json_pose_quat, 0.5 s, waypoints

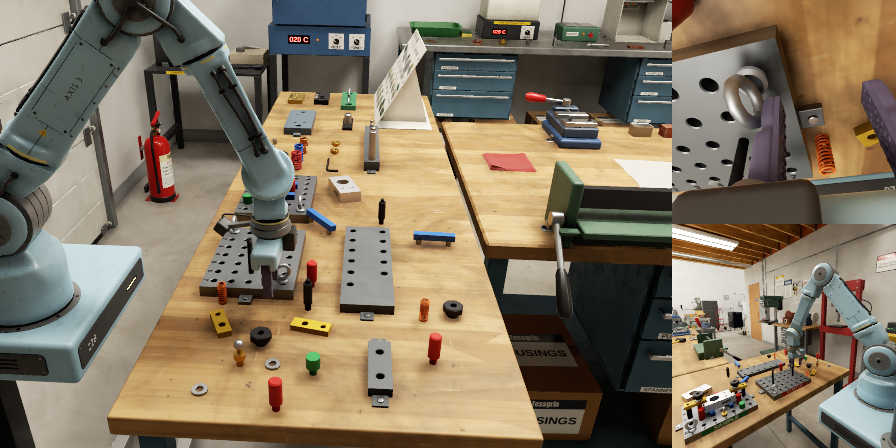R 469 83 39, 1 0 -100, -2 -100 0, 47. Base. Camera 617 -812 600, -4 89 -45, 100 5 2
{"arm": {"position": [0.469, 0.083, 0.039], "rotation": [0.002, -1.000, 0.009, -0.004], "gripper": 0.047}, "base": [0.000, 0.000, 0.000]}

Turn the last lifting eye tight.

{"arm": {"position": [0.480, 0.109, 0.039], "rotation": [-0.001, -1.000, 0.006, 0.001]}, "base": [0.000, 0.001, 0.000]}
